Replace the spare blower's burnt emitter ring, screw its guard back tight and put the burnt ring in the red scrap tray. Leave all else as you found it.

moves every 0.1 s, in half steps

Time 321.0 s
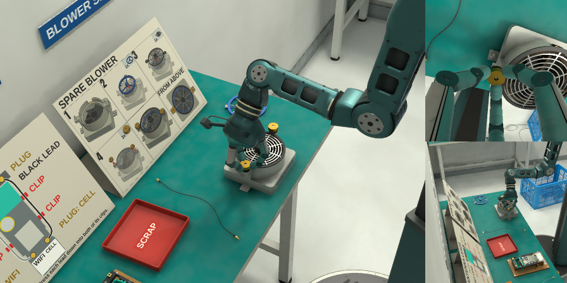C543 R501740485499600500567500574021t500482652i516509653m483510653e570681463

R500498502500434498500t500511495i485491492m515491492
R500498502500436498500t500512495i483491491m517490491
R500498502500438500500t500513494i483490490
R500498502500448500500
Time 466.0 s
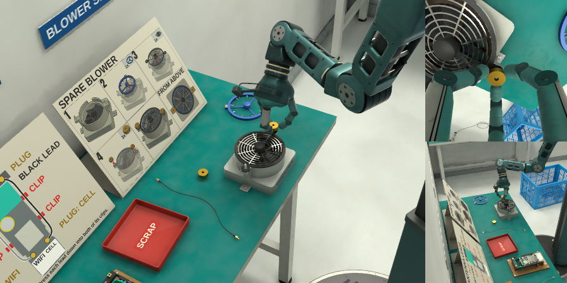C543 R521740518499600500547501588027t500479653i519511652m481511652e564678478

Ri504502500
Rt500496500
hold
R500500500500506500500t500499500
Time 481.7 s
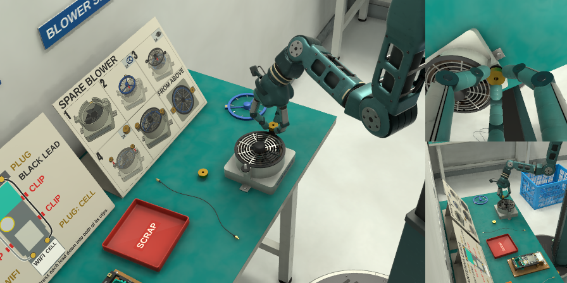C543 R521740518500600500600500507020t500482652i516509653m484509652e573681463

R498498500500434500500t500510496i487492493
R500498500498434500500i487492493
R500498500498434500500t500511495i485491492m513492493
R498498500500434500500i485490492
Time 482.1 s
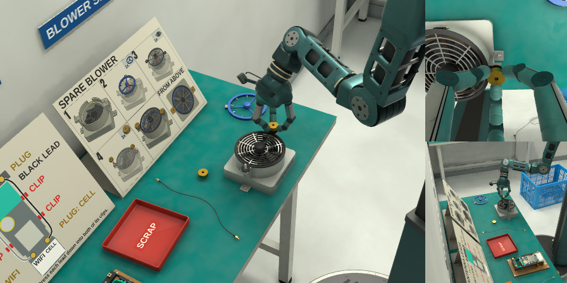C543 R521740518500600500585500553020t500482652i516509653m484509652e569680471

R500498500500434500500t500509496i487492493m511493494
R500498500500438500500t500510495i486491492m513492493
R500498500500450498500t500511495i485490492
R500498500500466498500t500509496i488492493m511494494
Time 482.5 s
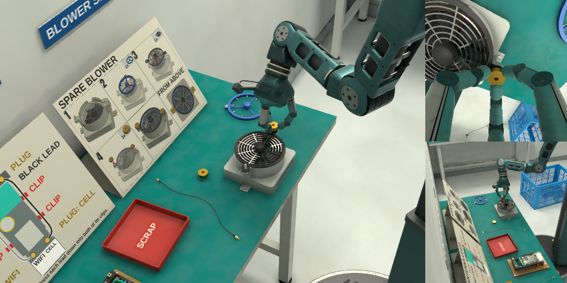C543 R521740518499600500554500584020t500482652i516509653m484509652e565679477

R500498498500484500500i488492493
Ri488492493
Ri487491493
Ri487491493m512493494
Ri488492493m511494494
Ri488492493
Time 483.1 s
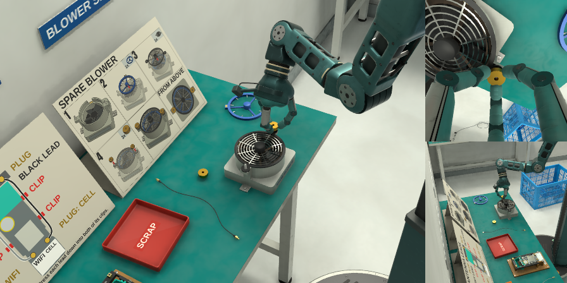C543 R521740518499600500548500588021t500481652i516510653m483510652e564678478

Rt500510496i487491493m512493494
Rt500509496i488492493m511494494
Rt500506497i492494496m507496496
Rt500501499i498499499m502499499
Rt500499500i501500500m499500500
R500498500t500499500i501501500m499501500
Rt500498500i501501500m499501500
Rt500497500i502501500m498501500
Rt500494500i505503500m495503500
hold
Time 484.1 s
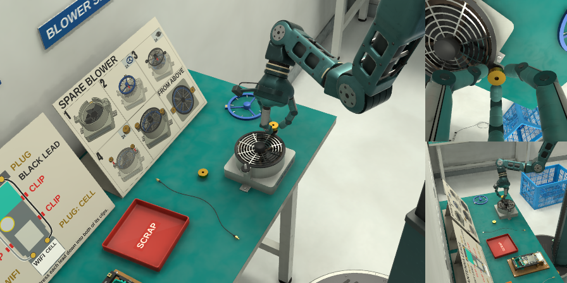C543 R521740518499600500548500588029t500477652i520511653m480511652e564678478

hold
hold
R500500500500504500500
R500500500500522500500i500500499
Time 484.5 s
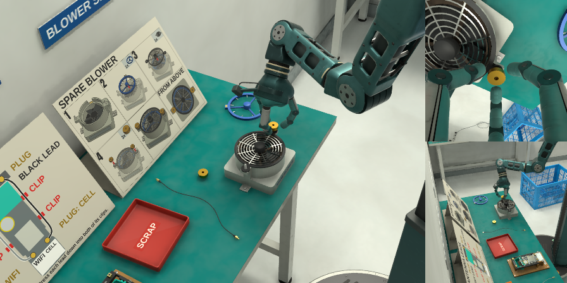C543 R521740518499600500549500587036t500474652i523513653m477513652e564678478

R500500500500544500500
R502500500500568500500
R502500500500586500500
R500500498500592500500
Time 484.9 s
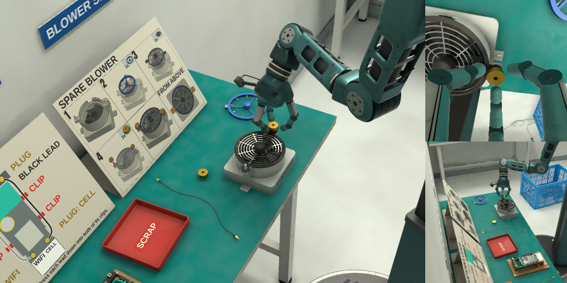C543 R521740519500600500577500563036t500474652i523513652m477513652e569680472

R500500498500592500500
R500502498500592500500
R500502500502592500500
R500502500502592500500
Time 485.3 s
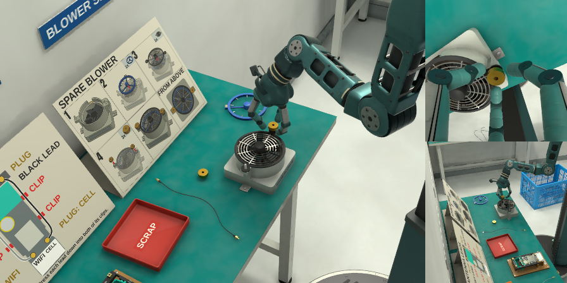C543 R521740518501600500600499491036t500474652i523513652m477513652e574681462

R500500498502588502500
R498500498502570502500
R498500500500548502500
R498500500500524500500
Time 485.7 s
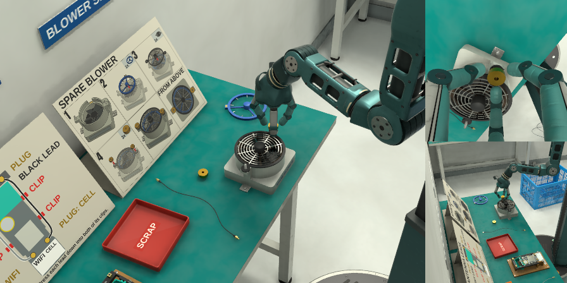C543 R521740518500600500582500443036t500474652i523513652m477513652e577681458

R500500500
hold
R500500500500500500500
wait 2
Rt500504500i497498500m503498500
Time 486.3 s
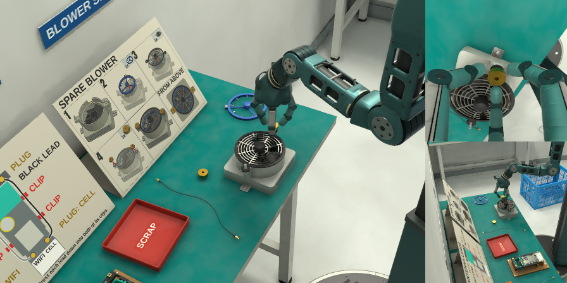C543 R520740518500600500580500440036t500474652i523513652m477513652e577681457

Rt500505500i496498500m504498500
Rm504498500
Rt500505500i496498500m504498500
Rt500505500i496498500m504498500
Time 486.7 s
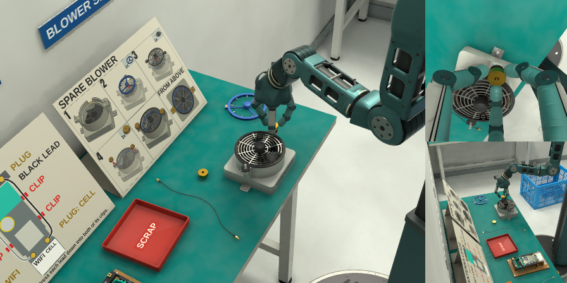C543 R520740518500600500580500440026t500480652i519511652m481511652e577681457

Rt500505500i496498500m504498500
Rt500499500i501500500m504497500
Rt500504498i495497497m505497497
Rt500509496i488493494m511494494
Rt500512495i486492493m513493493
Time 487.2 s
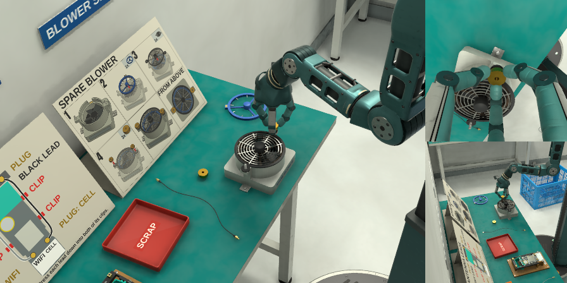C543 R520740518500600500580500440021t500482652i517510652m484509652e577681457

R500500500500496500500t500509496i489493495m510494495
R502498500500484500500t500509496
R502498500500468500500i488493494m511494494
R502500500500452500500t500510495m512493493
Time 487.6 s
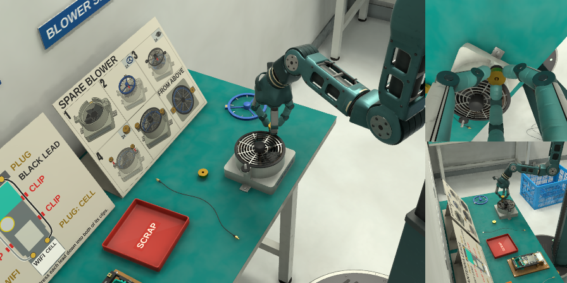C543 R520740518500600500589500454020t500482652i517510652m484509652e577681458

R502500500500440500500t500511495i487492493m513492493
R502498500500434500500i486492493
R502498500500432500500t500513494i485491492m515491492
R500498500500432500500i485491492
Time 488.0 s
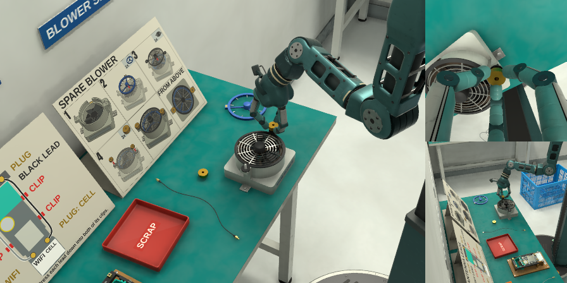C543 R520740518500600501600500500020t500483652i516510652m484509652e574681462

R500498500500434500500i485491492
R500498500498434500500i485491492
R500496500498434500500
R500498502500434500500
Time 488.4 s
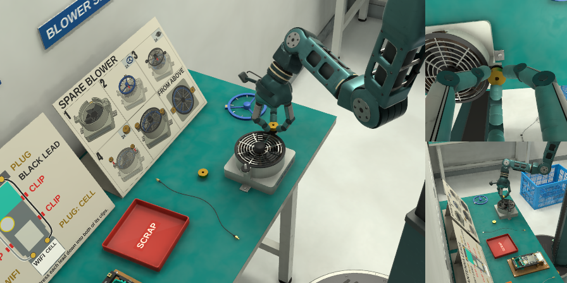C543 R521740518499600500588500547020t500483652i517510652m484509652e571681469

R500498502500434500500
R500496500500434498500
R500496500500438498500
R500496502500450500500
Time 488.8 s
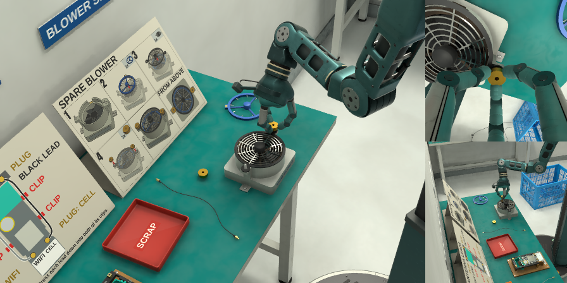C543 R521740518500600500557500582020t500483652i516510652m484509652e566679476

R500496500498464500500
hold
R500500500500496500500
hold
hold
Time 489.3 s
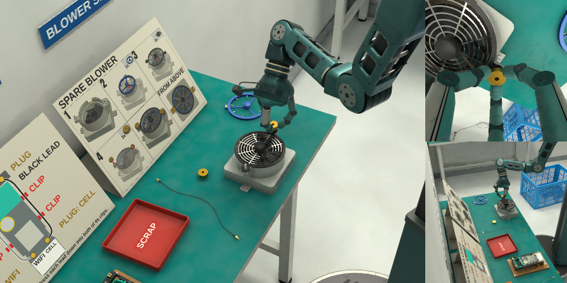C543 R521740518499600500548500588020t500483652i516510652m484509652e564678478

hold
R500498500
R500496500
R500492500500502500500
R500490500500506500500
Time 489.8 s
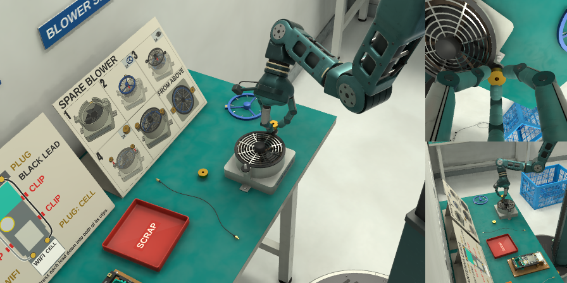C543 R521739518499600500548500588020t500483652i516510652m484509652e564678478

R500490500500506500500
R500490500500506500500
R500488500500506498500
R500488498500506498500
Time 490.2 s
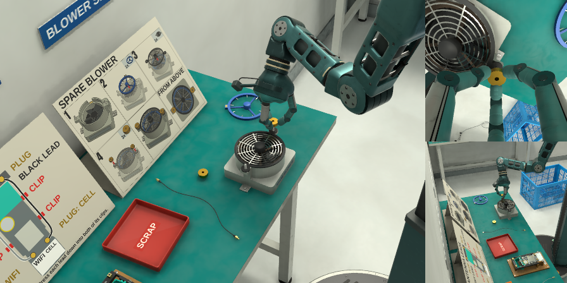C543 R521736518500600500552500585020t500483652i516510652m484509652e565678477

R500490498500504500500i486490492
R502494500i486490492
R502498500500502500500i486490492
Ri486490492
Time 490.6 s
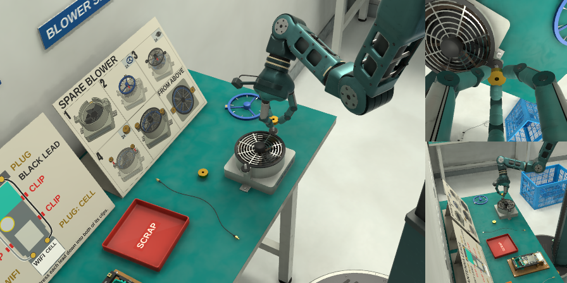C543 R521735518500600500554500584020t500483652i516510652m484509652e565679477

Ri486490492
Ri486490492
R496500502500502500500i486490492
R488498504500508500500i486490492
R476496508500518500500i486490492
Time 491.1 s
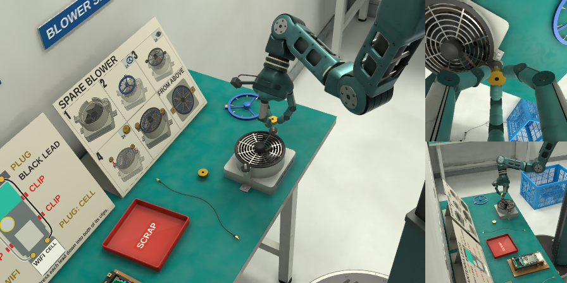C543 R520735518500600500555500583020t500483652i516510652m484509652e565678477

R466498510500526500500i486490492
R460498512500530500500i486490492
R458498514500532502500i486490492
R460498514500532502500i486490492
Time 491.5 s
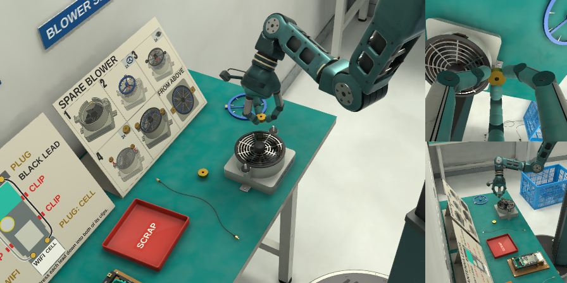C543 R512735521500600500573500569020t500483652i516510652m484509652e562678479

R460498514500532500500i486490492
R460500512500532500500i486490492
R462506512502532502500i486490492
R462510512502532502500i486490492
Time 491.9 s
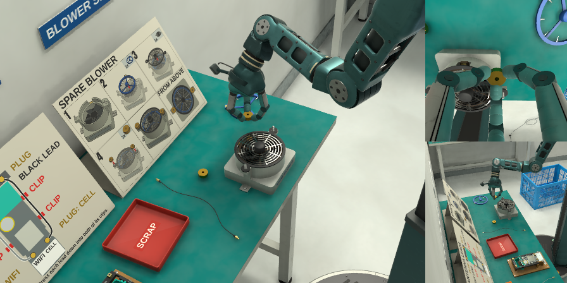C543 R504735523500600499585500552020t500483652i516510652m484509652e559677481

R462512512500532500500i486490492
R462514512500532500500i486490492
R466516510502532502500i486490492
R466520512502532502500i486490492m514491492
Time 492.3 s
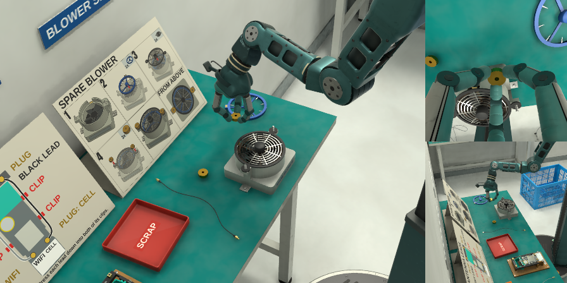C543 R495738526500600500596500527020t500483652i516510652m484509652e556675482

R468526510500532500500i486490492m514491492
R472534510500530500500i486490492m514491492
R482542508502524502500i486489492m514491492
R492548504502518502500i486489492m514491492
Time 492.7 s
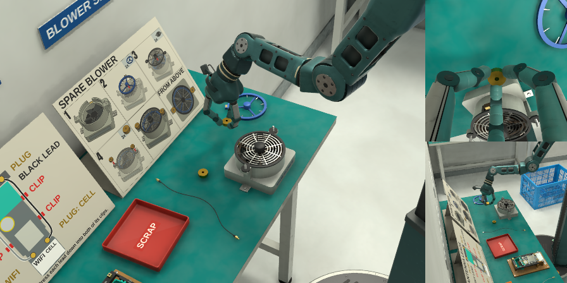C543 R489746528500600500600500506020t500483652i516510652m484509652e552674484

R498552500502512500500i486489492m514491492
R498548498500506500500i486489492m514491492
R500538498i486489492m514491492
R500524500i486489492m514491492
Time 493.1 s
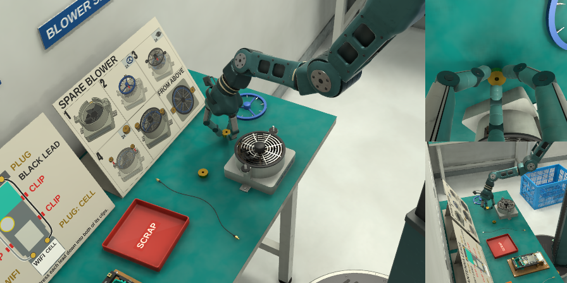C543 R489756528500600500600500500020t500483652i516510652m484509652e549672486

R500510502i486489492m514490492
Ri486489492m514490492
Ri486489492m514490492
R502500498500502500500i486489492m514490492
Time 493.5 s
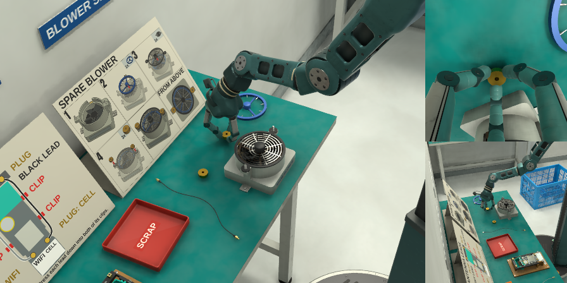C543 R489757529500600500600500500020t500483652i516510652m484509652e549672486

Ri486489492m514490492
Ri486489492m514490492
Ri486489492m514490492
Ri486489492m514490492
R500500500i486489492m514490492
R500502500i486489492m514490492
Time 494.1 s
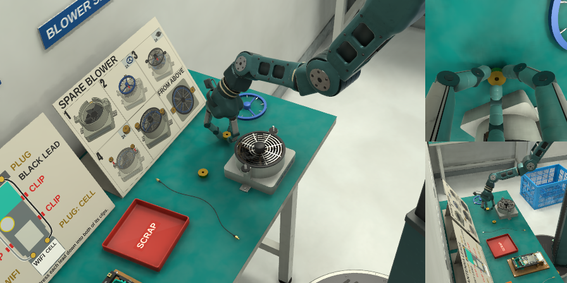C543 R489757528500600500600500499020t500483652i516510652m484509652e549672486

R500504500i486489492m514490492
R500504502i486489492m514490492
R500504502i486489492m514490492
R500504500i486489492m514490492
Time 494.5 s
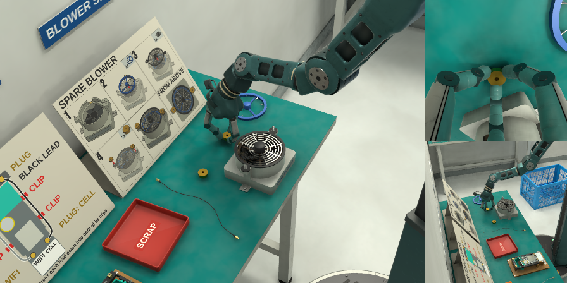C543 R489758529500600500600500499020t500483652i516510652m484509652e549672486

R500504500i486489492m514490492
R498504500i486489492m514490492
R498504500i486489492m514490492
R498504500i486489492m514490492
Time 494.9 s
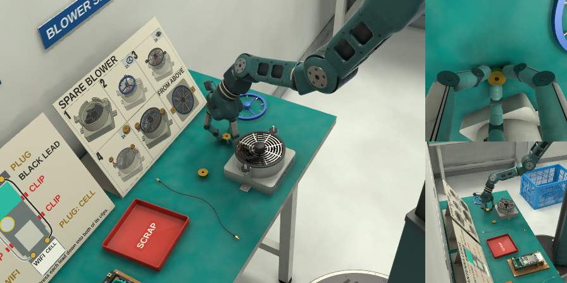C543 R489759529500600500600500499020t500483652i516510652m484509652e548671487

R500504500i486489492m514490492
Ri487489492m514490492
R502504500i487489492m514490492
R500506500i487489492m514490492
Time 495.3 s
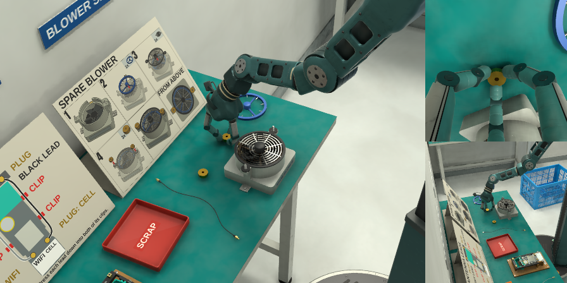C543 R489760529500600500600500499020t500483652i516509652m484509652e548671487

R500500500i487489492m514490492
Ri487489493m514490492
Ri487489492m514490492
R500500500i487489492m514490492
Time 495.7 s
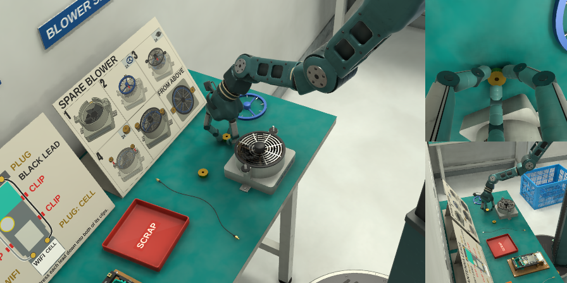C543 R489759529500600500600500499020t500483652i516510652m484509652e548671487

Ri487489492m514490492
Ri487489492m514490492
Rt500510495i490491494m511492494
Rt500503498i496497498m504497498
Rt500499500i501500500m499500500
Rt500499500m499501500
Rt500498500i501501500m499501500
Rt500498500i502501500m498501500
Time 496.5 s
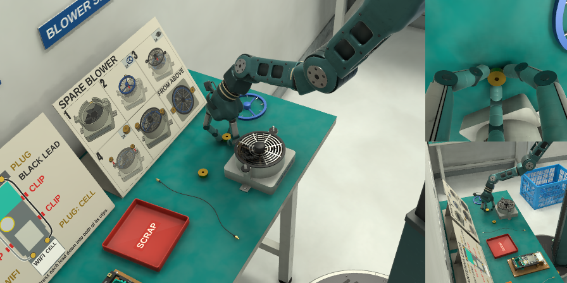C543 R489759529500600500600500499025t500480652i518511652m482510652e548671487

Rt500494500i505503500m495503500
Rt500493500i506504500m494503500
Rt500494500i504502500
hold
